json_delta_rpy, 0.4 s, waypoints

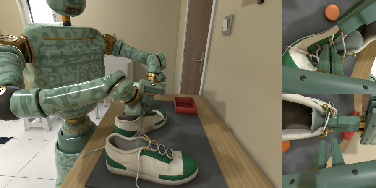R 550 41 134, -6 76 -65, -29 61 74, 10. L 519 87 100, 11 -43 -90, -74 -63 21, 1. Base. Camera 871 -385 406, -59 72 -37, 77 64 0

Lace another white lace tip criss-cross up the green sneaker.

{"right": {"position": {"x": 2.7, "y": 6.2, "z": -8.4}, "rotation": {"roll": 8.0, "pitch": -5.5, "yaw": 11.4}}, "left": {"position": {"x": -0.3, "y": 0.4, "z": 0.5}, "grip": 0.00}}
